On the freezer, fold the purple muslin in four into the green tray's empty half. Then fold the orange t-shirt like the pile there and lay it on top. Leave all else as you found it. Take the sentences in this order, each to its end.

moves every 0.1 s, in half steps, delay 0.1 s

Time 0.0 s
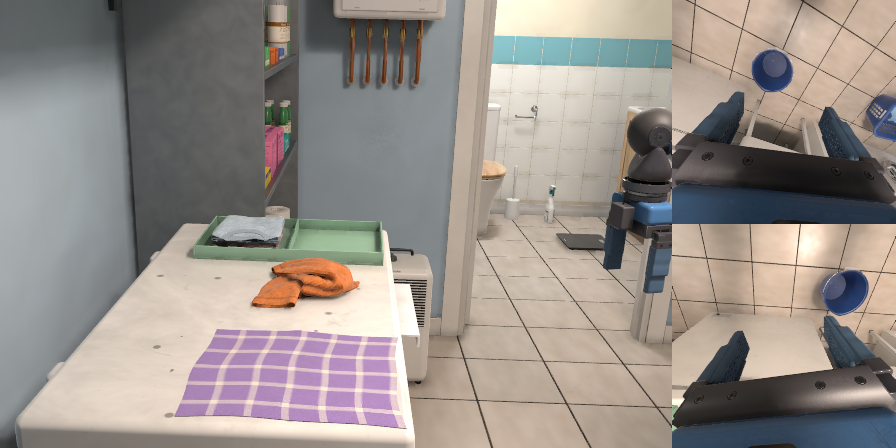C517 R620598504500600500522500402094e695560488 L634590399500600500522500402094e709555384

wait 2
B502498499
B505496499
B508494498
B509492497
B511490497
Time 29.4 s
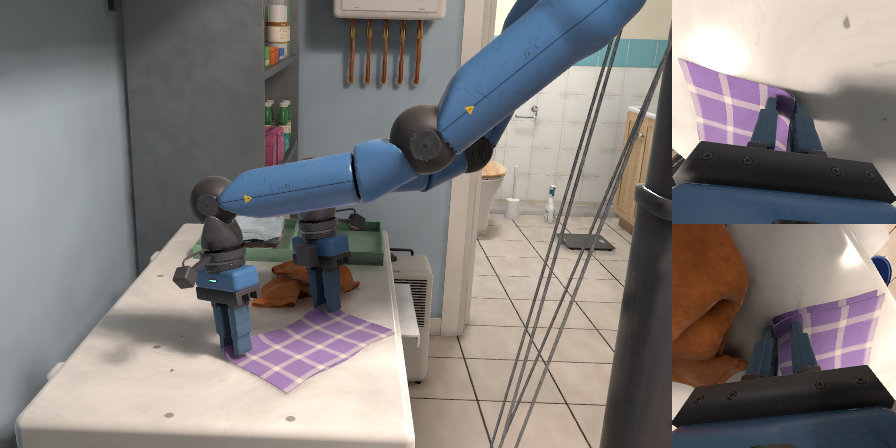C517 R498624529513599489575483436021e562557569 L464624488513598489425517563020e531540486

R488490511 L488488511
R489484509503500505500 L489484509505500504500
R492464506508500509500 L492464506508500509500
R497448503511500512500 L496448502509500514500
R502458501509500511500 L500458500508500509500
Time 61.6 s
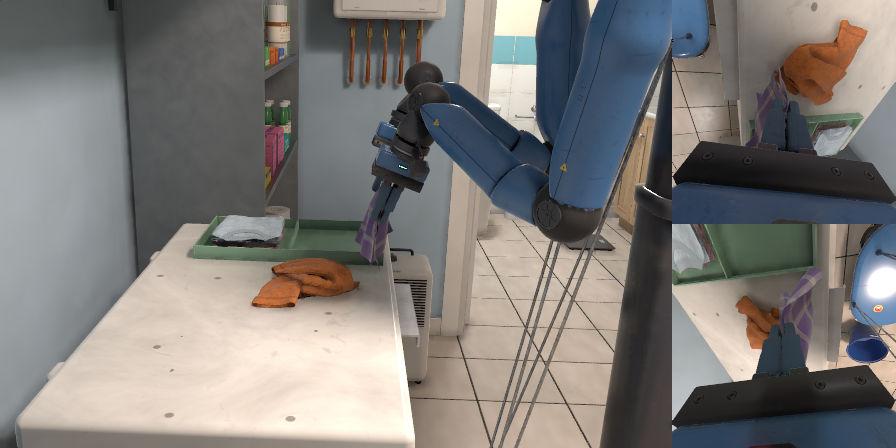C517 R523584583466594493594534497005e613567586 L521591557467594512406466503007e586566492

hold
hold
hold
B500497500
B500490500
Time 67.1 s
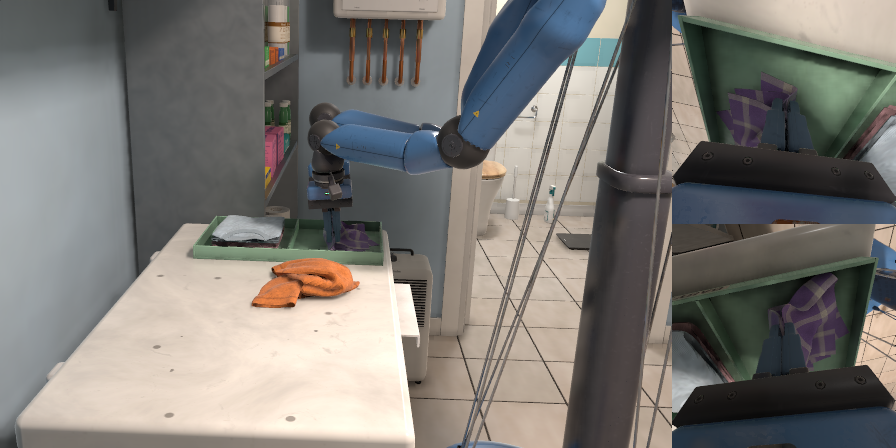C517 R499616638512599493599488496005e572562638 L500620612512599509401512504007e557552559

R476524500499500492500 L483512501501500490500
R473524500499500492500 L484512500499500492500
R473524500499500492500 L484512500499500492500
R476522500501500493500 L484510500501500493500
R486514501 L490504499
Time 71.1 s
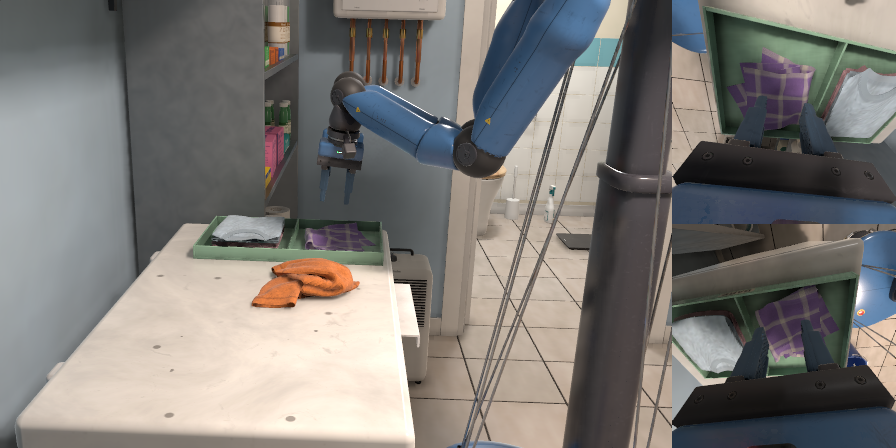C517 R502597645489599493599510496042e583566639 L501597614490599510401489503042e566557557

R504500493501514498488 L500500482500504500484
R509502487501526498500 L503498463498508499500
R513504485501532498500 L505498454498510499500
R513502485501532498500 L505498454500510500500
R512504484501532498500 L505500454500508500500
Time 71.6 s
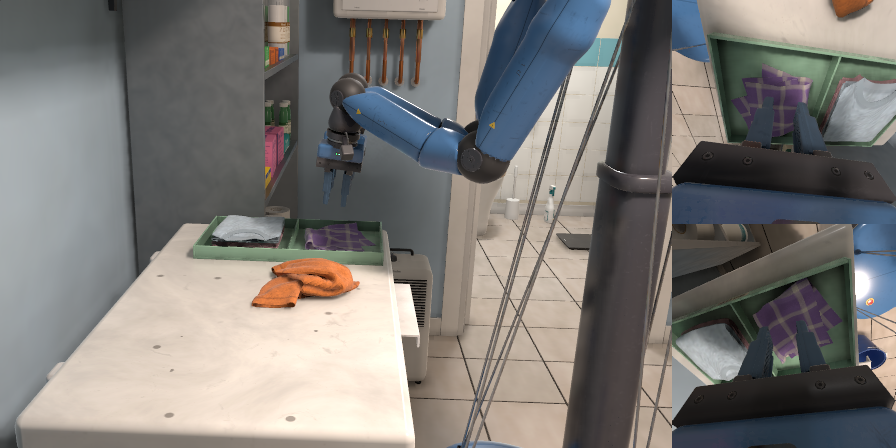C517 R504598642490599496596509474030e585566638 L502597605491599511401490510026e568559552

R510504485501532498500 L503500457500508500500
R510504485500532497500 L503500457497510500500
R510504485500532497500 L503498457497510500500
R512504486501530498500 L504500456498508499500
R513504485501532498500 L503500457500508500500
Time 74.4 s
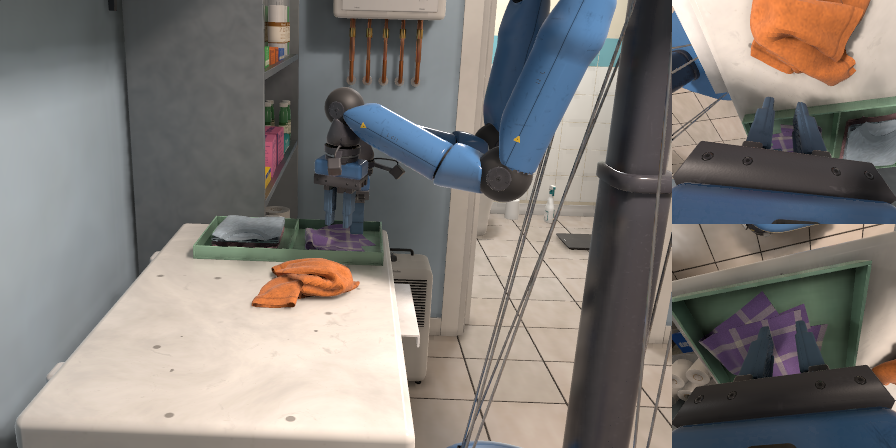C517 R514615618500600500496500400030e591567634 L503599576498600506406496535026e574564540

hold
R500512500
R498522499
R497526497
R496526499
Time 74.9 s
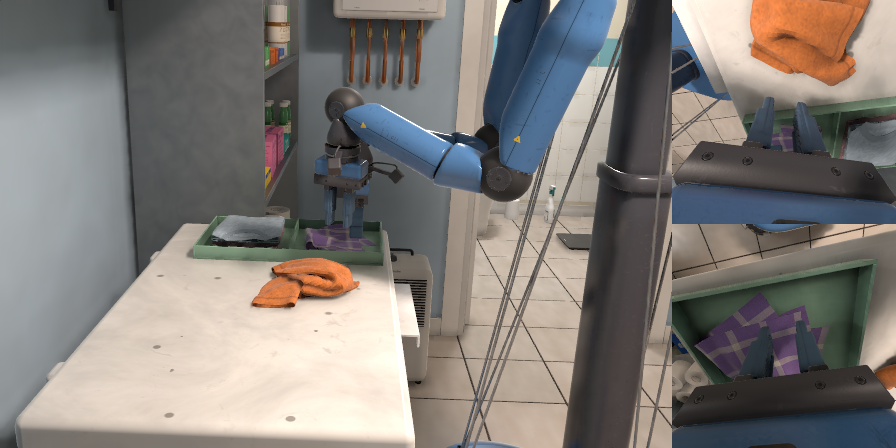C517 R513619618500600500497500400030e591567634 L503599576498600506406496535026e574564540

R497526500
R498524499
R498514499
hold
R500500500
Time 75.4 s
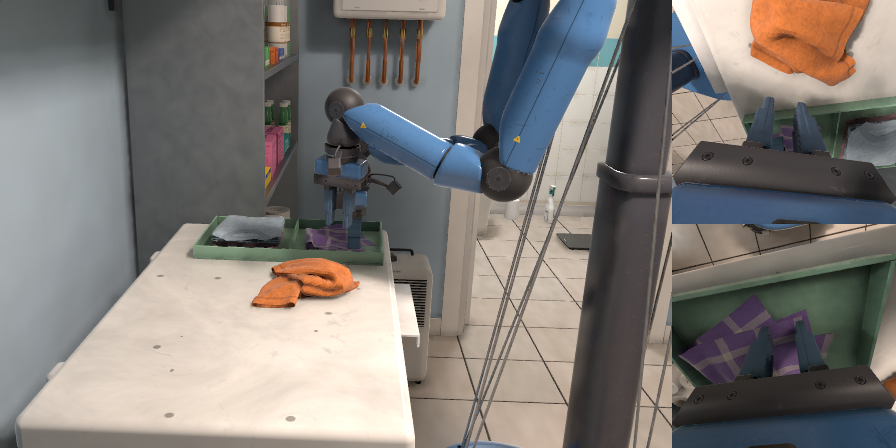C517 R513624618500600500497500400030e591567634 L503599576498600506406496535026e574564540

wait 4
R500504500
hold
R500504500
R500506500
hold
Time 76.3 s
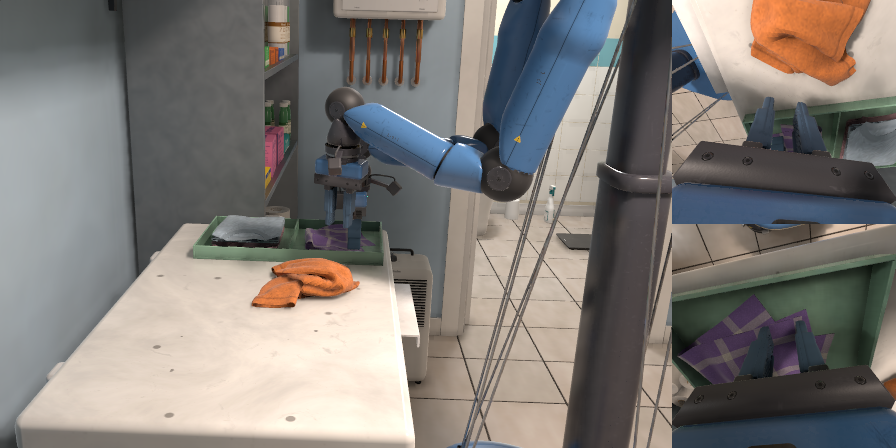C517 R513624618500600500496500400030e591567634 L503599576498600506406496535026e574564540

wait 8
R500504500498500499490
hold
hold
hold
hold
hold
R501506498500500500490
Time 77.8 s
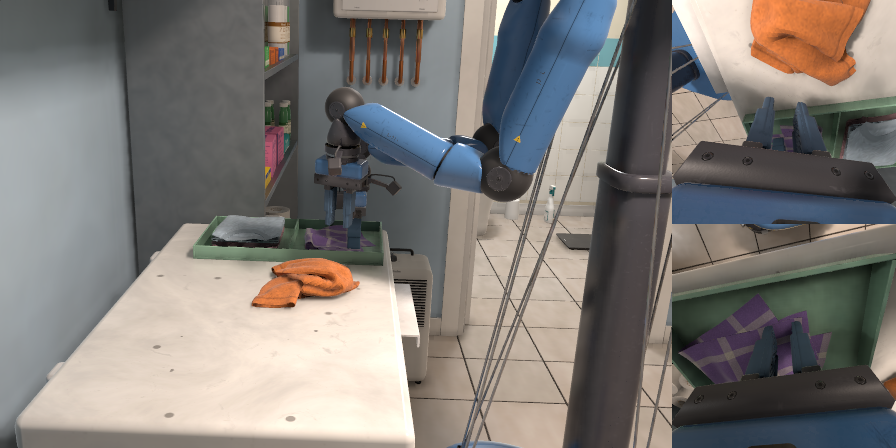C517 R513624618500600500496500400021e591567634 L503599576498600506406496535026e574564540

hold
hold
R502504501
R502504501498500499494
R500506500498500499494
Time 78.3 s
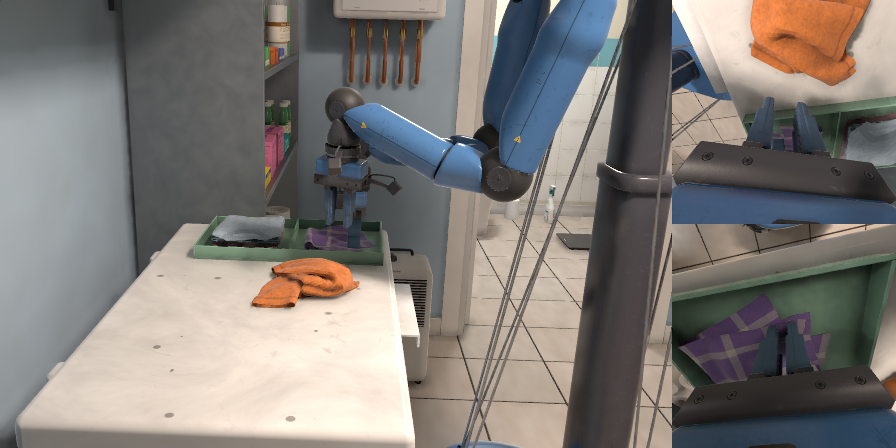C517 R513624618500600500496500400003e591567634 L503599576498600506406496535026e574564540

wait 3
R501504498
hold
R502504501501500498495
R502506501
R500506500500500500500
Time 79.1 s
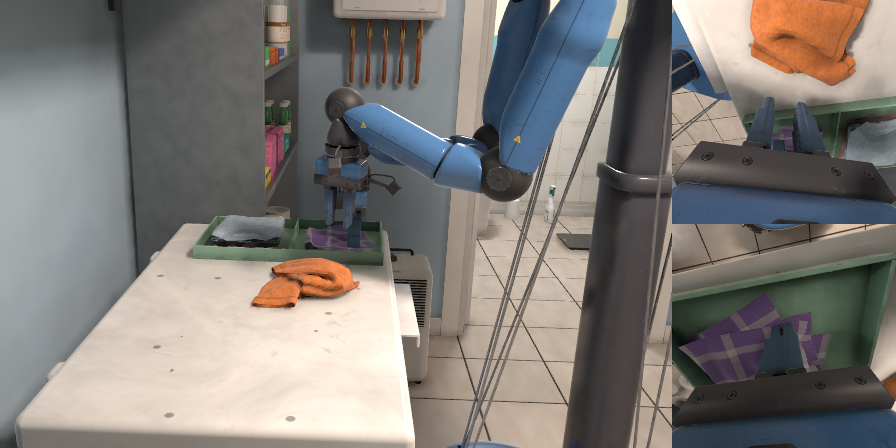C517 R513624618500600500496500400002e591567634 L503599576498600506406496535026e574564540

hold
R502504501
hold
hold
R501506498
hold
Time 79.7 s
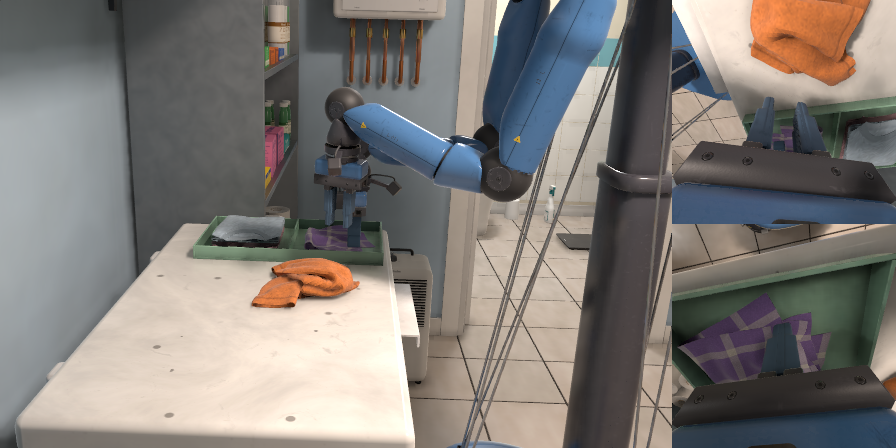C517 R513624618500600500496500400000e591567634 L503599576498600506406496535026e574564540

L500500500
R502506501
hold
R500496500
R502490504
R502490504500500497540
R502494504500500497540
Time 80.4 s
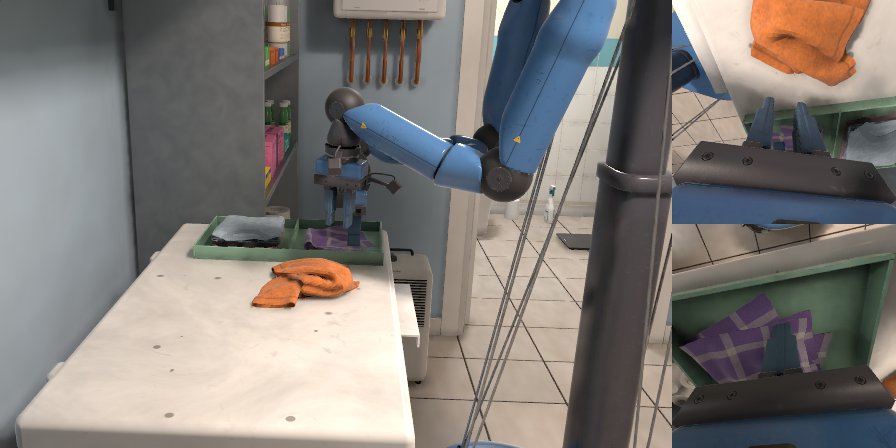C517 R513623618500600500497500400000e591567634 L503599576498600506406496535026e574564540

R500496506500500500540
R500498506500500500540
R500500506500500500540
R499500504500500500530
R499500504
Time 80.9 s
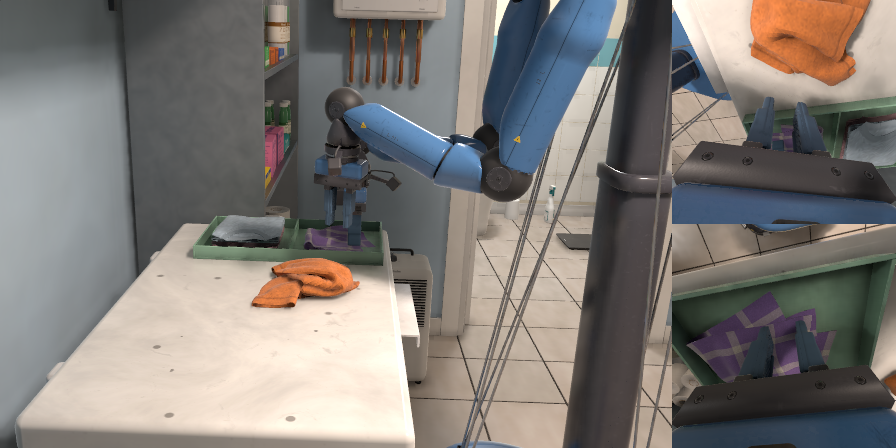C517 R513623620501600500496500400045e591567635 L503599576498600506406496535026e574564540

R499500504
R499502504
R500506503
R502508501
R501508498
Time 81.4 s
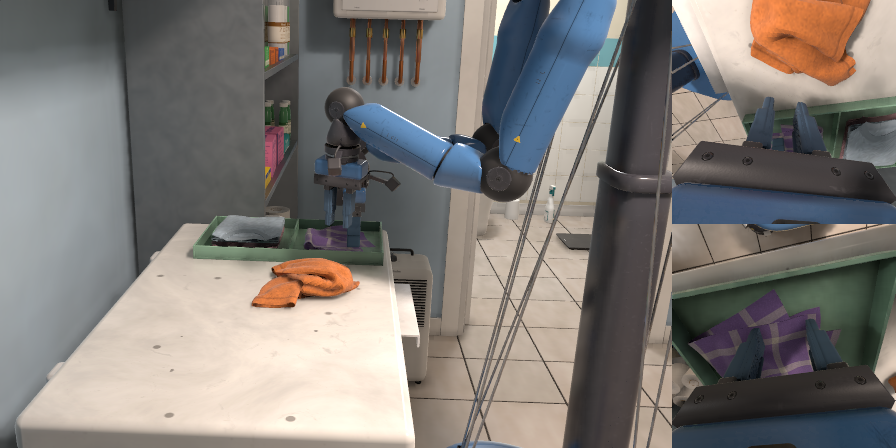C517 R512623621501600500497500400053e590567635 L503599576498600506406496535026e574564540

R500506500
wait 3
R500504500
hold
R501504498
R501506498
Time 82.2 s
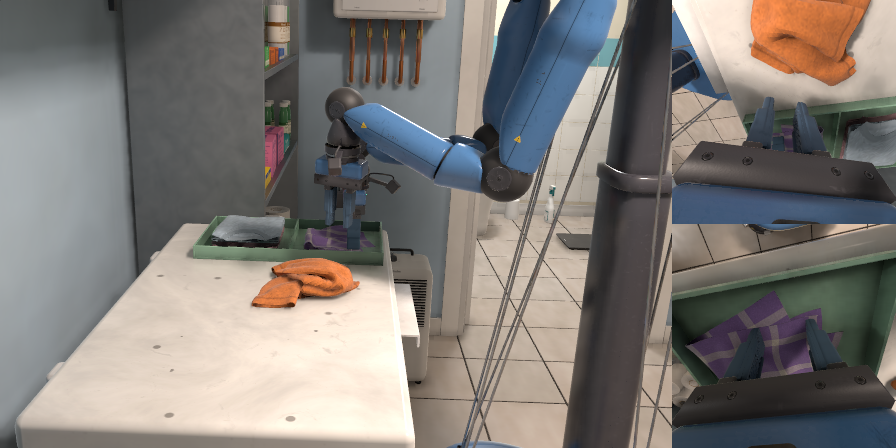C517 R513624620501600500496500400053e591567635 L503599576498600506406496535026e574564540

R500506500500500500500
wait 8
R500506500500500500490
hold
hold
R502504501498500499500
hold
R501506498498500499497
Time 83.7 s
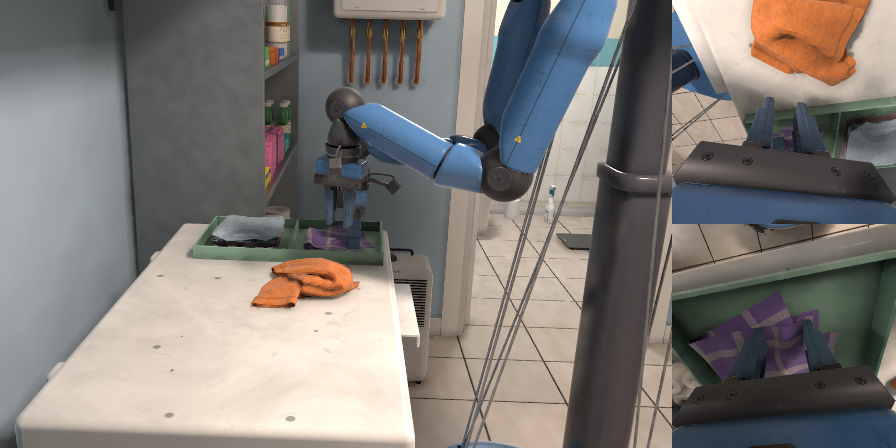C517 R513624621500600500496500400043e591567635 L503599576498600506406496535026e574564540

hold
hold
R501506498500500500493
hold
hold
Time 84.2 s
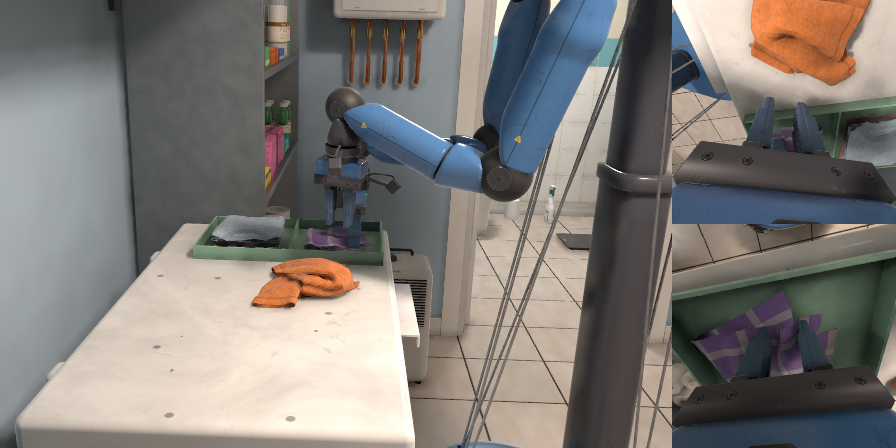C517 R513624620500600500496500400035e591567635 L503599576498600506406496535026e574564540

hold
R502506501498500499490
hold
hold
hold
R501506498498500499492
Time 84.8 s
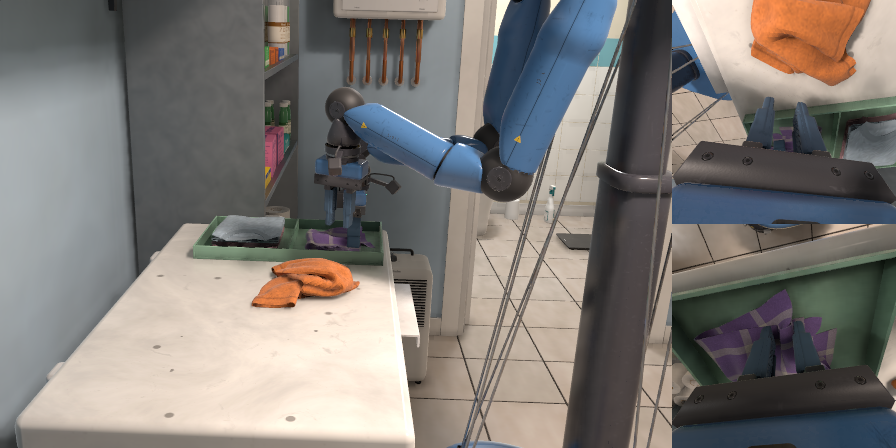C517 R513625621500600500496500400025e591567635 L503599576498600506406496535026e574564540

hold
hold
hold
R501506498500498500491
hold
hold
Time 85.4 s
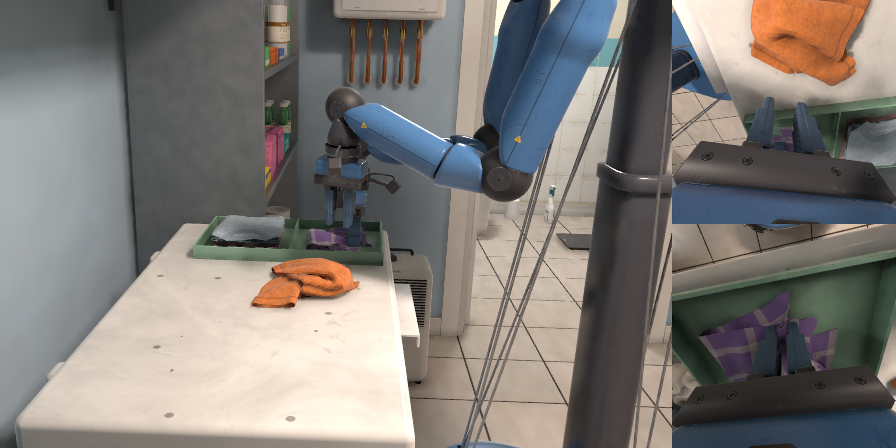C517 R513625621500600500497500400013e591567635 L503599576498600506406496535026e574564540

hold
R500506500498500499494
hold
R501506498498500499494
R501506498498500499494
R501506498500500500494
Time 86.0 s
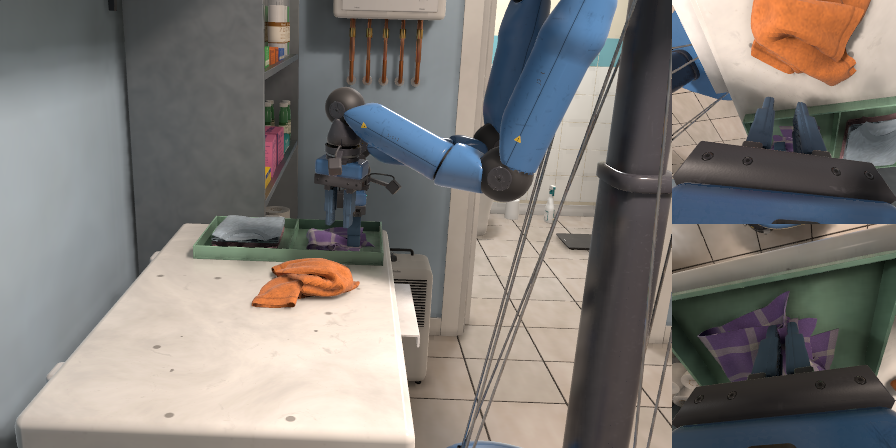C517 R513624621500600500497500400012e591567635 L503599576498600506406496535026e574564540

hold
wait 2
R500502500498500499536
R500504500
hold
hold
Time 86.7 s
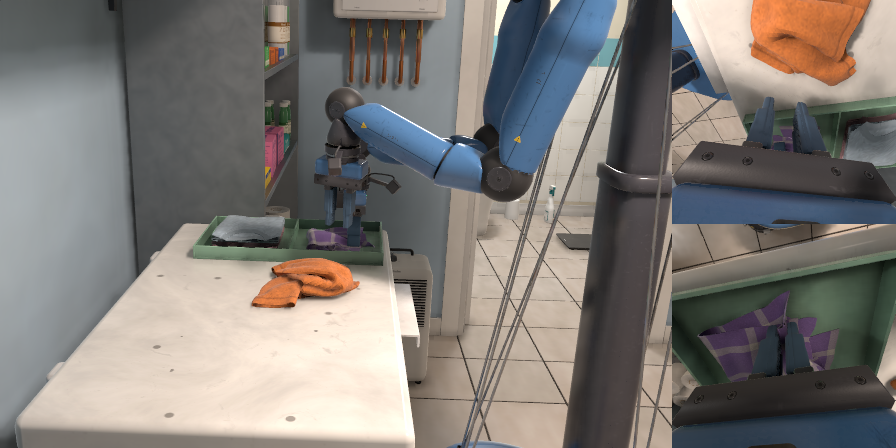C517 R512624620500600500497500400021e591567635 L503599576498600506406496534026e574564540

hold
R502500501498500499500
R502482504494500498500
R501460508490500499500
R501450511489500501500
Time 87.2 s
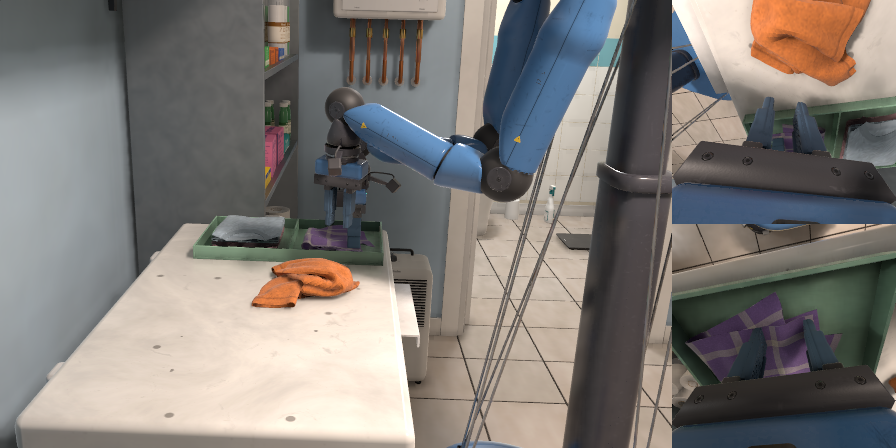C517 R513622621501600497497497400047e591567635 L503599576498600506406496535026e574564540

R502452515487500499492
R501472538482500500500
R502492562473500500500
R504502575470500501500
R503504579470500501500
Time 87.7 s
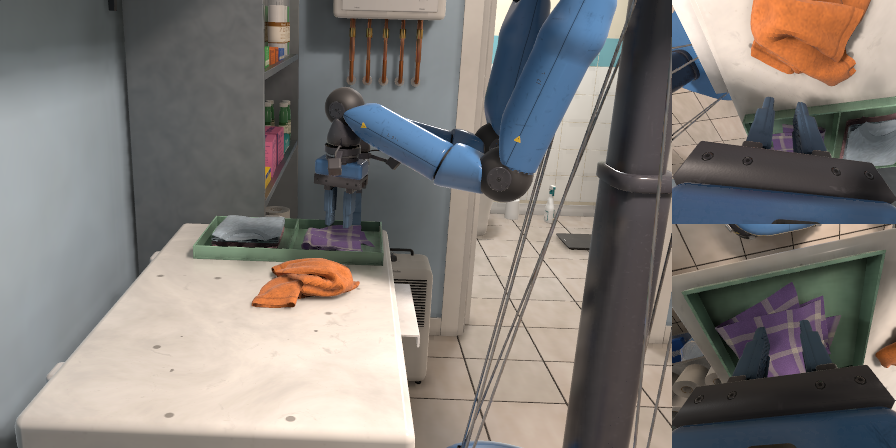C517 R513614632500598478497478402039e592567638 L503599575498600506406496535026e574564540

R502502576470500501500
R504500572473500500500
R503500542483500501500
R501500514
hold
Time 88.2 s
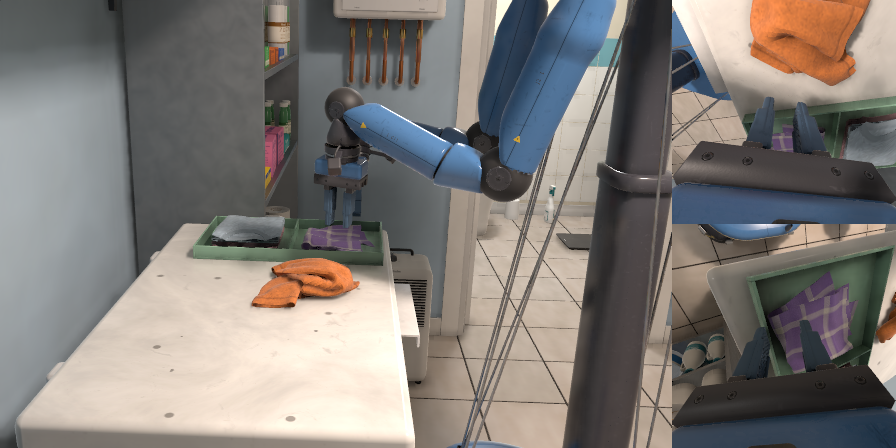C517 R514614648499590457497457410039e588566643 L503599576498600506406496535026e574564540

hold
hold
hold
R500502500
hold
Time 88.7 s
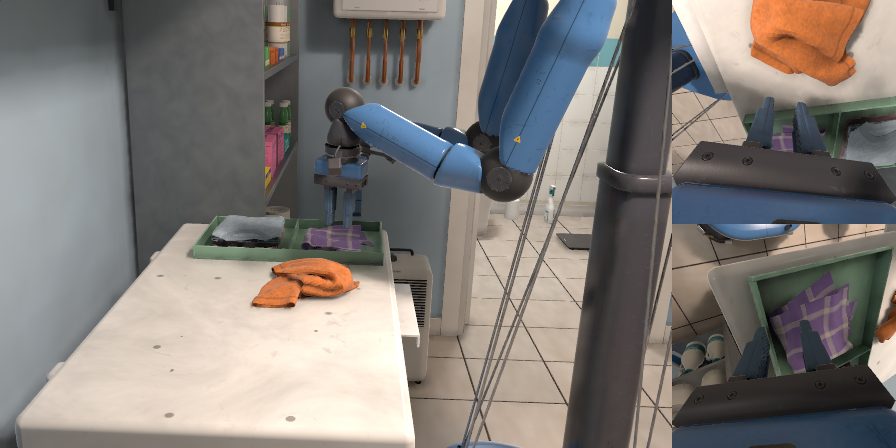C517 R514614648499590457497457410039e588566643 L503599576498600506406496535026e574564540

hold
hold
R495502485511502499494
R489504470523502498500
R489504464527500500500
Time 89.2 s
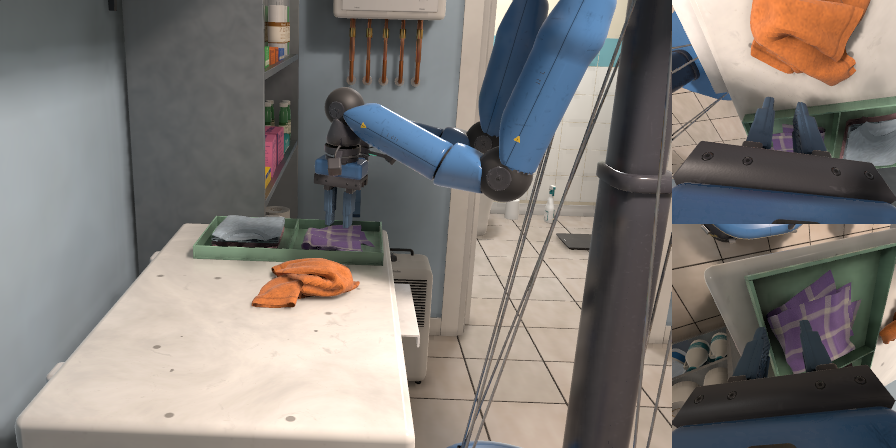C517 R513615646499593463496463407039e588566642 L503599576498600506406496535026e574564540

R489504464527500500500
R489504464526500501500
R489504467526500501500
R491512477518500500500
R496520486514500499500
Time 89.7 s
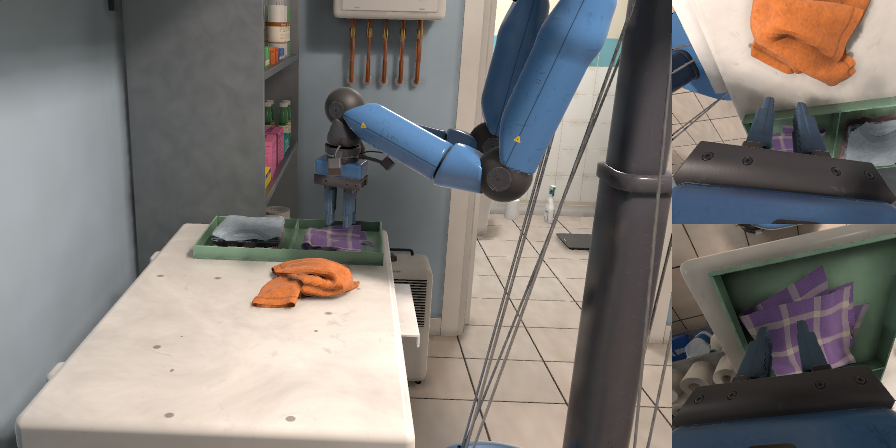C517 R510617636500599488496488401033e589567638 L503599576498600506406496535026e574564540

R498522490511500499500
R498522490513500501500
R498522490513500501500
R499520492510500501500
R500512494506500500500
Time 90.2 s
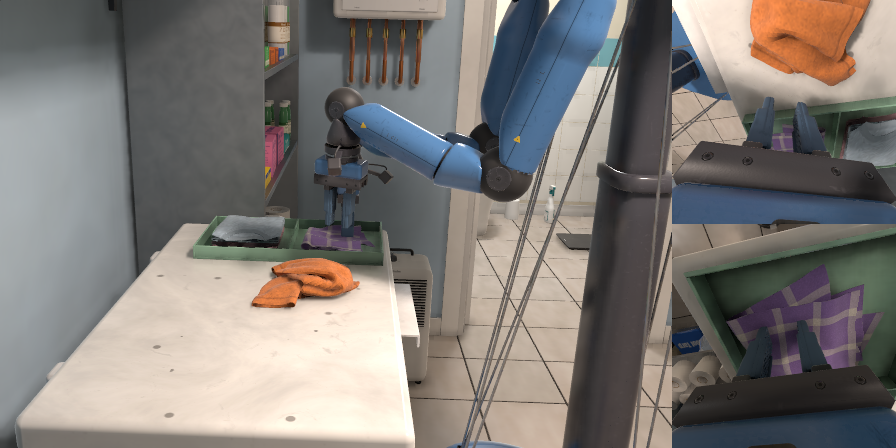C517 R509623633500600499496499400033e589567636 L503599576498600506406496535026e574564540

hold
R500500500
hold
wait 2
R500502500
hold
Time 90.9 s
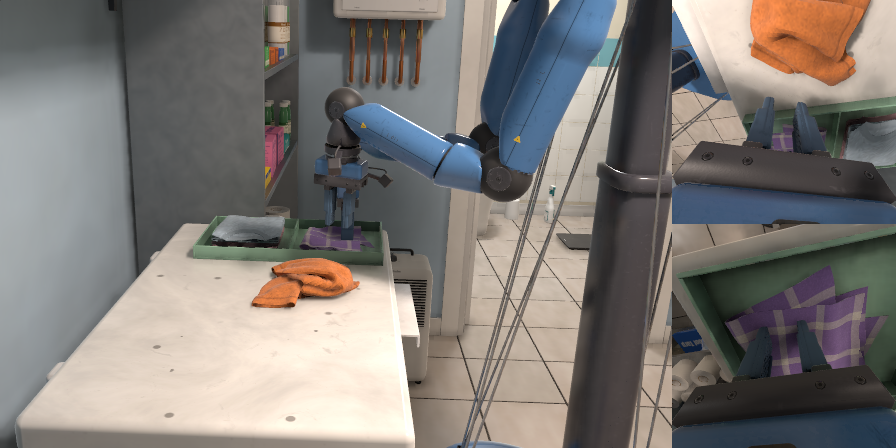C517 R509624633500600500496500400034e589567636 L503599576498600506406496535026e574564540

R500502500
R500504500
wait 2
R500504500
R501504498
R501504496
R501504490
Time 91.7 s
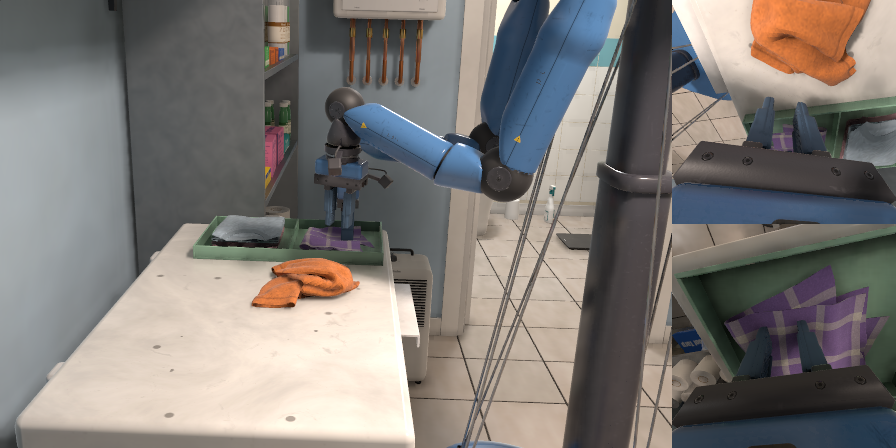C517 R509624633500600500496500400034e589567636 L503599576498600506406496535026e574564540

R501504487
R501504487
R501504487
R501504487
R501504487
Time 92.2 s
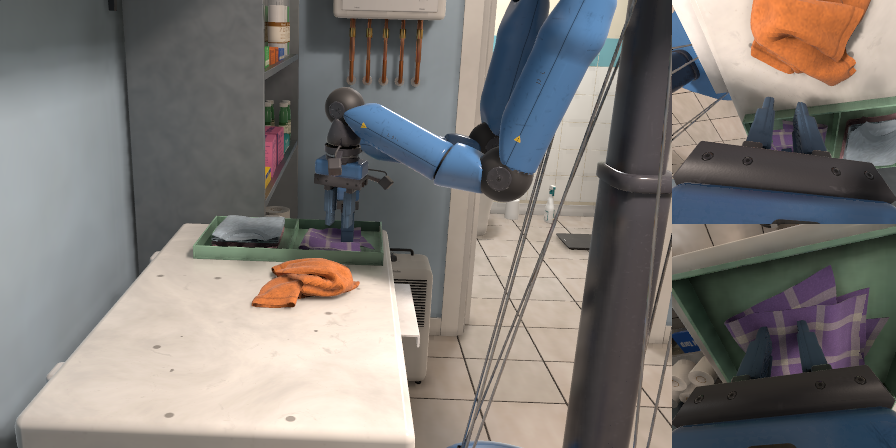C517 R509624630500600500496500400034e589567636 L503599576498600506406496535026e574564540

R501504487
R501504487
R501504487
R499504492
hold
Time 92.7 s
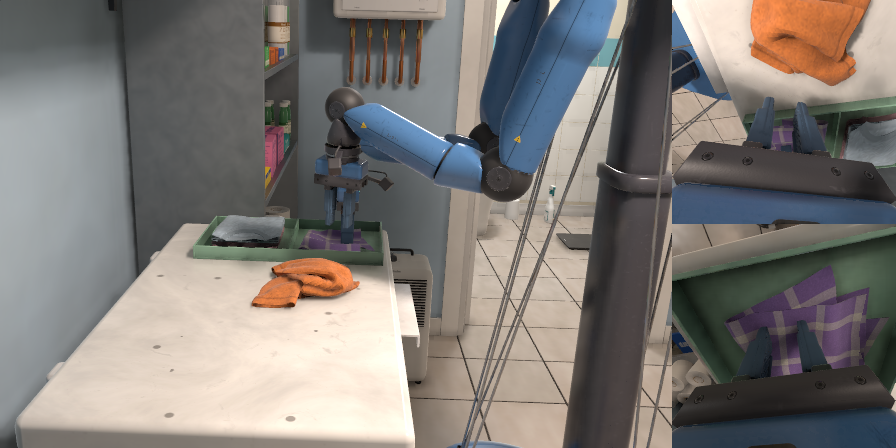C517 R509624627500600500496500400034e588567635 L503599576498600506406496535026e574564540

hold
hold
R502488501
R503474503
R506468502
R508466509499500502506
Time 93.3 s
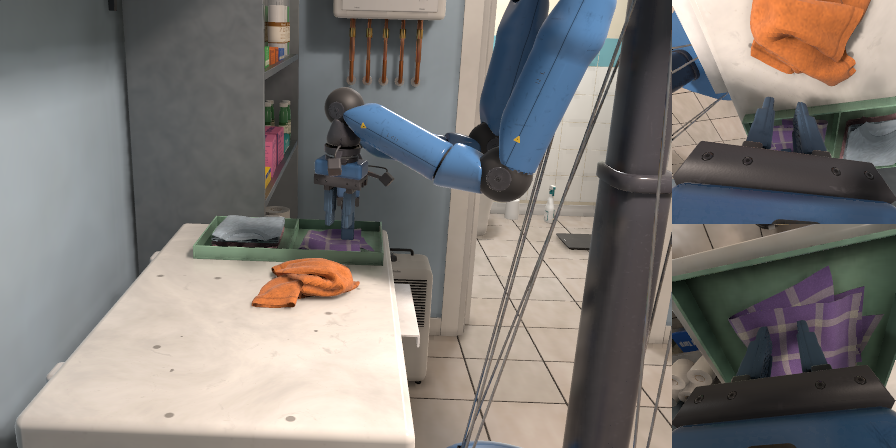C517 R509620627500600500496500400033e589567635 L503599576498600506406496534026e574564540

R514474544
R522484572
R517494554
hold
hold
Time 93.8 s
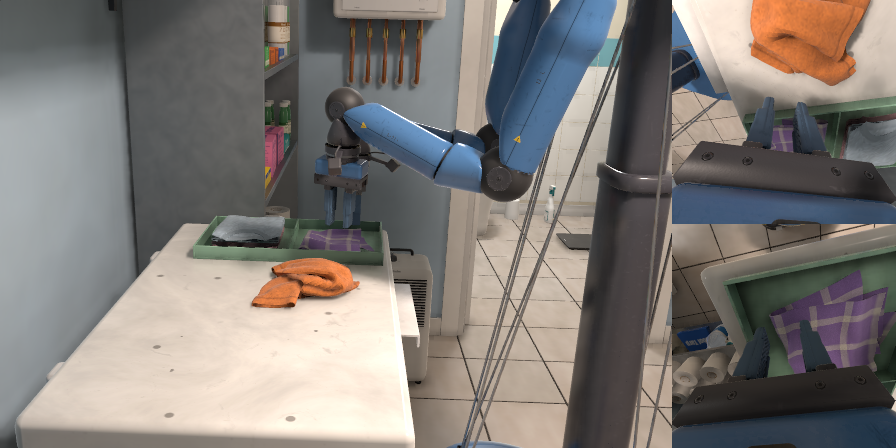C517 R513616639500600499496499400039e593567637 L503599576498600506406496535026e574564540

hold
hold
hold
hold
hold
